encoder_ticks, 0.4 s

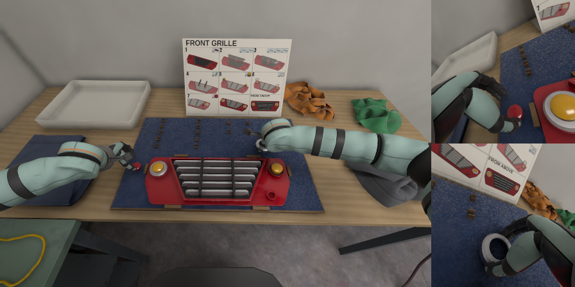R joints 71 52 -76 102 61 -92 141, 573 -179 26, 11 16 -98, 82 -57 0, 51, tips 13 9 104, 18 73 106, 3 73 105. L joints 35 73 -40 127 57 -81 115, 478 270 59, 9 -24 -97, -93 -38 1, 44, tips 13 -11 104, 17 -67 105, 3 -68 105. Torso joints 205. Base. Head 0 41. Camera 166 1 540, 62 0 -78, 0 -100 0
2857,2643,1188,3208,2748,1002,3654,51,13,9,104,18,73,106,3,73,105,2452,2883,1588,3491,2693,1127,3358,44,13,-11,104,17,-67,105,3,-68,105,205,0,0,2048,2047,2518

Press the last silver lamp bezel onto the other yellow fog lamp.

2894,2678,1191,3253,2800,978,3656,36,17,50,92,17,45,101,4,56,102,2451,2882,1588,3491,2692,1127,3358,44,13,-10,104,17,-68,105,3,-68,105,205,0,0,2048,2047,2519
